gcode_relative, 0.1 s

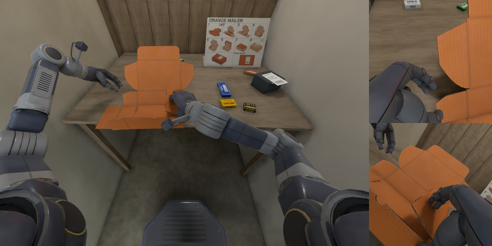R 476 36 88, 39 25 -88, 83 32 46, 76, tips 15 2 125, 23 95 125, 7 92 125, -10 41 61, -21 40 56. L 640 337 87, -8 -59 -80, -97 -12 19, 36, tips 15 -21 125, 24 -72 125, 7 -72 125, -9 -40 66, -21 -39 60. Base. Head 0 50. Camera 110 1 443, 64 0 -77, 0 -100 0

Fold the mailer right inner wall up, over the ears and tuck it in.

T1 G91 G1 X0.0 Y0.0 Z0.0 A0.0 B0.0 C0.0 S78.6
T1 M100 (thumb) 0.0 -1.3 0.2
T1 M100 (ring) 0.1 -0.2 1.0
T1 M100 (little) -0.2 -0.5 1.4
T2 G91 G1 X2.5 Y-1.2 Z-9.0 A-0.1 B0.3 C0.4 S35.6
